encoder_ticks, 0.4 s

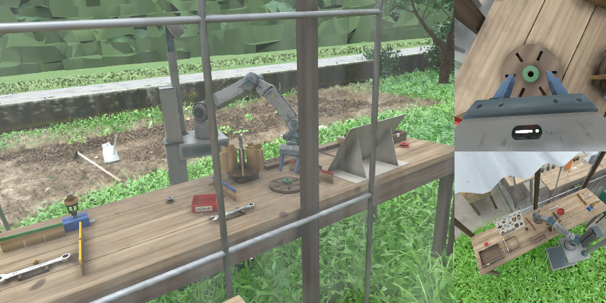R joints 43 60 -20 75 -19 45 -84, 339 -582 881, -37 -34 -87, -69 72 1, 68. Torso joints 571. Base. Camera -288 -1989 1464, 22 93 -29, 96 -25 -9
2538,2731,1823,2906,1837,2556,1097,68,571,0,0,2048

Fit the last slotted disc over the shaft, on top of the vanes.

2554,2788,1822,2892,1833,2505,1115,68,571,0,0,2048
